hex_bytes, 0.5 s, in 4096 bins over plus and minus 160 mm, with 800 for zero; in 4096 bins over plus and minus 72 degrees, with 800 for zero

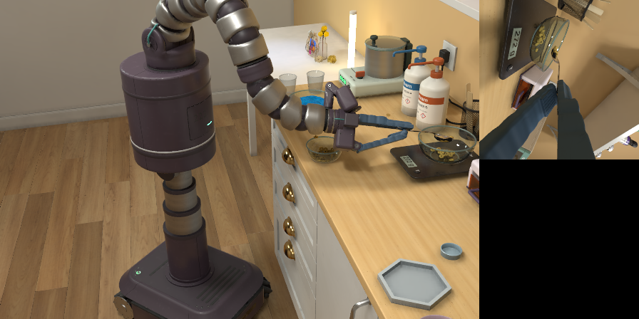R 396 698 1328, 99 14 -6, 15 -79 60, 3. Camera 831, -3 50 87, 100 5 0

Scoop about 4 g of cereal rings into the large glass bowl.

73F8DC8CC681910313FFF
